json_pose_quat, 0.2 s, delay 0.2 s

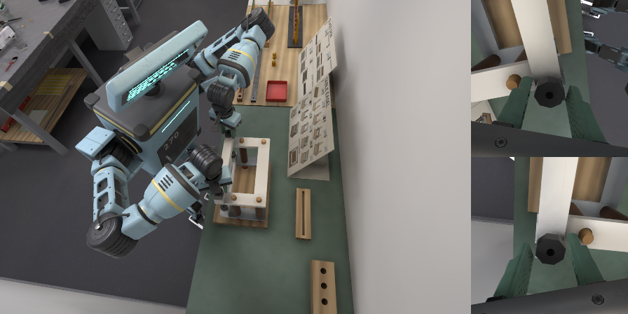R 406 -151 296, 0 0 -100, 72 69 0, 40. L 303 77 296, 0 0 -100, -100 1 0, 40. Base. Camera 704 -377 1084, -34 40 -85, 85 52 -9
{"right": {"position": [0.406, -0.151, 0.296], "rotation": [0.000, -0.391, -0.920, 0.000], "gripper": 0.040}, "left": {"position": [0.303, 0.077, 0.296], "rotation": [0.001, 0.702, -0.712, 0.000], "gripper": 0.040}, "base": [0.000, 0.000, 0.000]}

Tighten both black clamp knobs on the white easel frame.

{"right": {"position": [0.407, -0.150, 0.296], "rotation": [-0.001, -0.165, -0.986, 0.000], "gripper": 0.000}, "left": {"position": [0.304, 0.077, 0.296], "rotation": [-0.002, 0.848, -0.530, 0.001], "gripper": 0.000}}
